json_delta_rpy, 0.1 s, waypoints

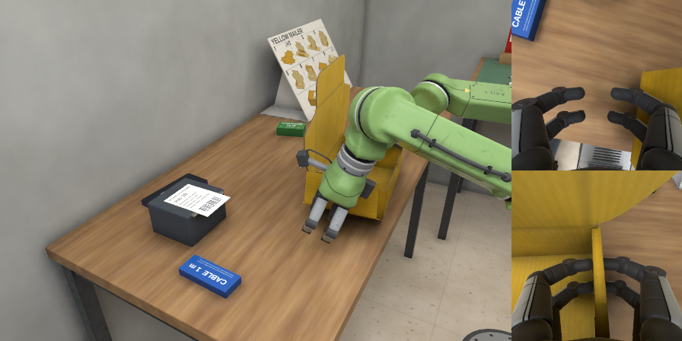R 581 -130 23, 66 -3 -75, 2 -100 5, 5, tips 18 -10 128, 18 11 129, -18 10 129, -18 -11 128. L 539 238 59, 38 0 -93, 17 -98 7, 32, tips 19 25 129, 18 -23 128, -18 -23 128, -18 23 128. Base. Camera 322 805 512, 46 -75 -48, -87 -50 -5

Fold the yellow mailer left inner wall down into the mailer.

{"right": {"position": {"x": -1.4, "y": -1.0, "z": -7.8}, "rotation": {"roll": 0.3, "pitch": -1.2, "yaw": -0.1}, "grip": 0.00, "thumb": {"thumb_x": 0.1, "thumb_y": 9.9, "thumb_z": -7.1}, "index": {"index_x": -1.0, "index_y": -16.1, "index_z": -10.1}, "middle": {"middle_x": -1.0, "middle_y": -15.0, "middle_z": -8.1}, "ring": {"ring_x": -1.0, "ring_y": 13.0, "ring_z": -8.0}}, "left": {"position": {"x": 0.0, "y": -46.2, "z": 6.8}, "rotation": {"roll": -4.8, "pitch": -8.7, "yaw": 6.8}, "grip": 0.34, "thumb": {"thumb_x": 0.0, "thumb_y": 5.6, "thumb_z": 2.1}, "index": {"index_x": 0.0, "index_y": -6.3, "index_z": 3.1}, "middle": {"middle_x": 0.0, "middle_y": -5.8, "middle_z": 2.2}, "ring": {"ring_x": 0.0, "ring_y": 7.4, "ring_z": 2.4}}, "base": {"forward": -0.1, "left": 0.0, "turn_left": 0.0}}
